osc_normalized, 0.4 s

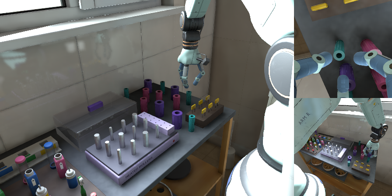R 447 -294 869, -1 1 -100, 66 75 0, 36, tips 0 -26 146, 22 13 147, -22 13 147. Base. Camera -95 445 1272, 66 -60 -46, -69 -72 -5

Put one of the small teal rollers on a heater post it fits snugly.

[0.011, -0.030, -0.086, -0.008, 0.006, -0.020, 0.49, 0.000, 0.000, 0.000, 0.000, 0.000, 0.000, 0.000, 0.000, 0.000, 0.000, 0.000, 0.000]
